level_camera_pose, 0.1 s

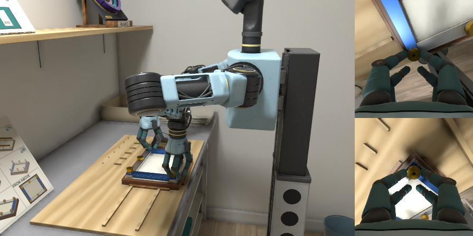R -112 511 1303, 1 100 0, 86 -1 51, 22, tips 18 -19 131, 19 19 131, -19 12 129, -19 -13 129. L 2 511 1049, 0 100 1, 60 -1 80, 22, tips 19 19 131, 19 -19 131, -19 -15 130, -19 16 130. Base. Camera 1403, 0 29 96, 100 0 0
R472628576501600500586499551022t500500500i500500500m500500500r500500500 L500628512500600501560499580022t500500500i500500500m500500500r500500500 B500500500

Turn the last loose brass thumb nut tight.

R469628575500600499600500491006t500504499i500491497m500498500r500501500 L498628511501600500595499531006t500495498i500508497m500503500r500498499
